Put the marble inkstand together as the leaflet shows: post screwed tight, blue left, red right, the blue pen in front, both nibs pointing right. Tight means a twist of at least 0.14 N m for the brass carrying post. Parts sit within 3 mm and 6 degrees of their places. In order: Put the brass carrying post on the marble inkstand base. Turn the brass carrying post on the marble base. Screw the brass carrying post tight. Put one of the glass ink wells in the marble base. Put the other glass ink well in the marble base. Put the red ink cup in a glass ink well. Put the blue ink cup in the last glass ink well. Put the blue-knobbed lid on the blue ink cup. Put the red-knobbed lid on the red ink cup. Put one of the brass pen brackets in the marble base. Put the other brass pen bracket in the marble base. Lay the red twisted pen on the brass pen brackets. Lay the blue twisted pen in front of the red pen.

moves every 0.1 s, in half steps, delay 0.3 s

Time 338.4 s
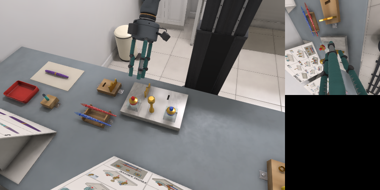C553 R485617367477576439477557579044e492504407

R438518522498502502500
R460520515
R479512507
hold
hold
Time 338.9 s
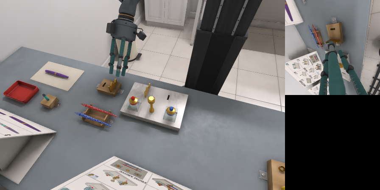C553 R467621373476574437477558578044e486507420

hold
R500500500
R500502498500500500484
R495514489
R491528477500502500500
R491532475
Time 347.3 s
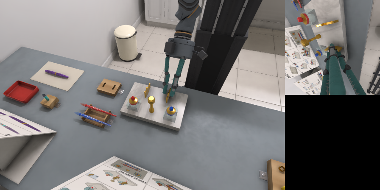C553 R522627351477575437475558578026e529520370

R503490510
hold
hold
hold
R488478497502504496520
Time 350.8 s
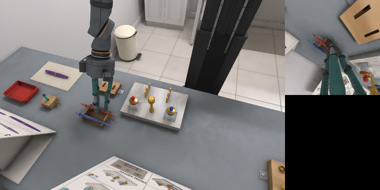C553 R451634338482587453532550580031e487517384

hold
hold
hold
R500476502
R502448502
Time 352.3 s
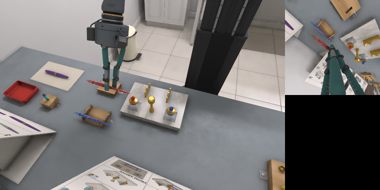C553 R473603342482587454531550581017e497481385

R597530519
R591544517
R581560516500498500500
R566570514
R543564509
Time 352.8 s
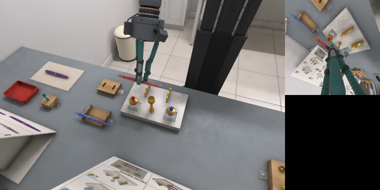C553 R499607347483587453531550581017e507485376

R525552505
R510530503e512528499
hold
hold
R500500502
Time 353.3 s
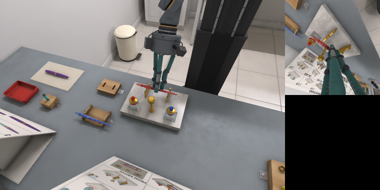C553 R510622350483587453530550581017e512502369

hold
R500506500
R500510500500502498500
R500512500
R500514500
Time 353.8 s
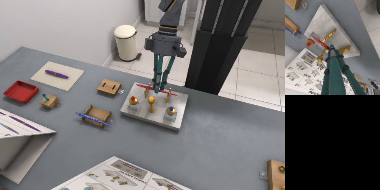C553 R510623350483587453530550581017e513503370

R500512500
R500510500
hold
hold
hold
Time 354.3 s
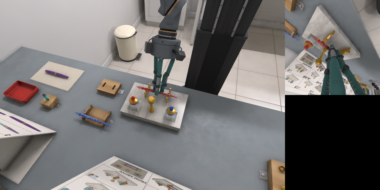C553 R510626350483587453531550581017e512506369

R500500500500500500510
hold
hold
R500500500
R502494504
R505482511
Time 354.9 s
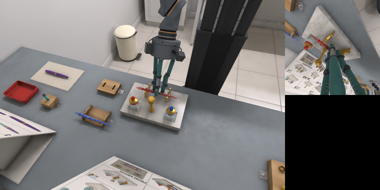C553 R510626350483587453532550581027e512506369

R506468517
R507460521
R506466517
hold
hold
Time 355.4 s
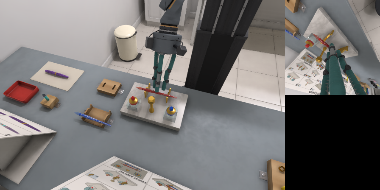C553 R511620353483587453531550581027e512500371

hold
R500500500
R488492497500500500519
R465480490
R439472479500500500500
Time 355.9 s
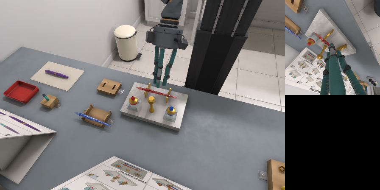C553 R511618354483587453531550581027e512499372

R418468472
R405470467500502500500
R399478468
R399490468
R399500468
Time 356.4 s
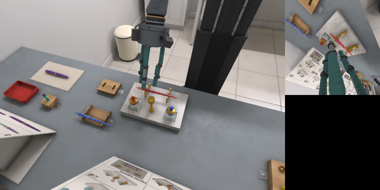C553 R494611348483587453532550581046e503488379

R399514468
R401526468
R406538469500502502500
R414548470
R426552475
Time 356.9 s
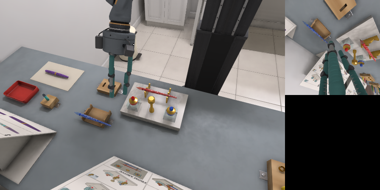C553 R466613338483587453532549581046e493492383

R443548481
R464532486
R487514493
hold
R500500498
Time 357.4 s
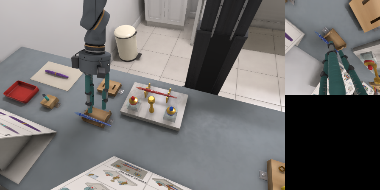C553 R449625333482587454533549581046e487509380

hold
hold
R499516490500500500484
R494532483
R493538479500498500500
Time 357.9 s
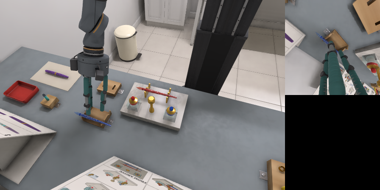C553 R448626332482587454533550580046e487510380

R492534481
R494526487
R495516491500500502483
R495508495
R498504496
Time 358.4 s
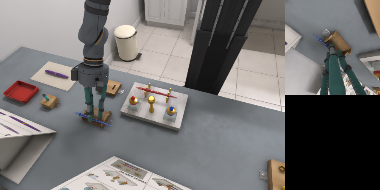C553 R447634328483587453532550581030e489521378

hold
hold
hold
R502478500
R504452500
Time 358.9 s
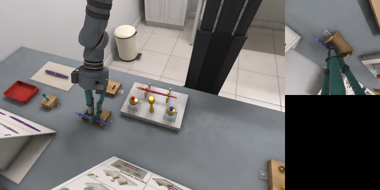C553 R446635327482587453532550581017e490523377

R511424507
R526412513
R543410519
R559422525500498498500e517404520
R574436529e525416523
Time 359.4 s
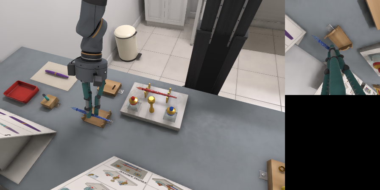C553 R449620328481586454532550580017e489505377

R583450536e531428522
R589464540e533444520
R595478539e534458514
R598490541500498498500
R596502541
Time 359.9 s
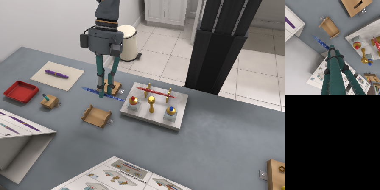C553 R468604337481587454531550581017e496484382

R594514541500498498500
R591524539
R587536538
R581548537
R572562532
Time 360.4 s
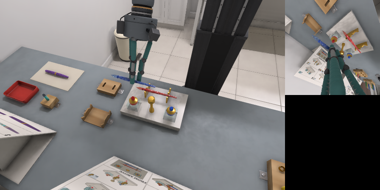C553 R494605348482586453531550581017e504482381

R562570527502498500500
R542566517
R523552509
R511530505500500498500
hold
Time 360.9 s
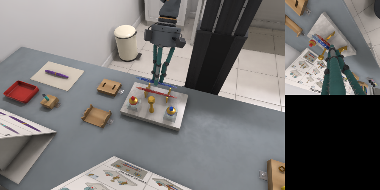C553 R511621357482587453530550581017e511503372

hold
hold
R498504502
R496510502500502498500
R496514502
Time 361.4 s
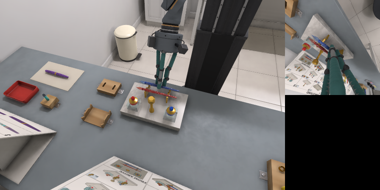C553 R513625357483587453530550581017e511507372

R498514500
R500512498
R502510500
R500504500
hold
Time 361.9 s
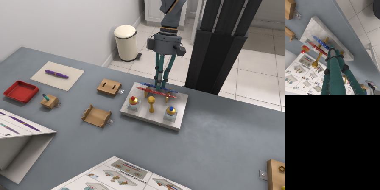C553 R512628357483587453531549581017e510511373

hold
hold
R500500500500500500510
hold
hold
hold
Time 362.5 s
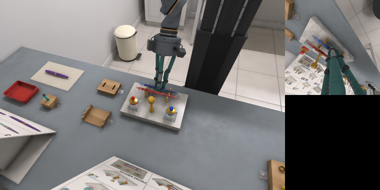C553 R512629358483587453531549581018e510511373

R502494502
R505482509
R506468517
R509460523
R509446525
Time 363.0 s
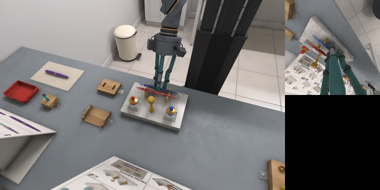C553 R512627358483587453531550581027e510510373

R510428529
R512416531498500500533e524406551
R512416533
R514426531e540406568
R508444519e547418571
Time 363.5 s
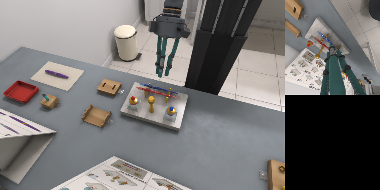C553 R515610365483587453531550581028e512493380

R505464511e532446550
Re508478519
hold
R498500496
hold
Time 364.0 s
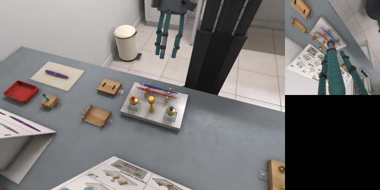C553 R517597371483587453531550581060e520476393

hold
hold
hold
hold
hold
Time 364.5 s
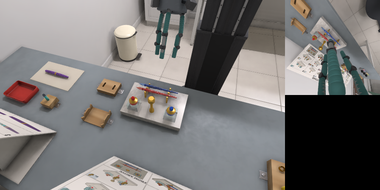C553 R517597371483586453531550581060e520476393

hold
hold
hold
hold
hold
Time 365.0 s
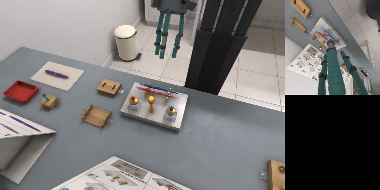C553 R517597371483586453531550581060e520476393

hold
hold
hold
hold
hold
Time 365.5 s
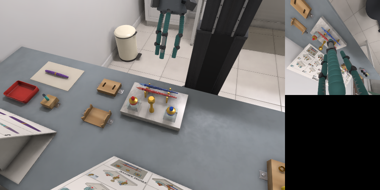C553 R517597371483587453531550581060e520476393

done
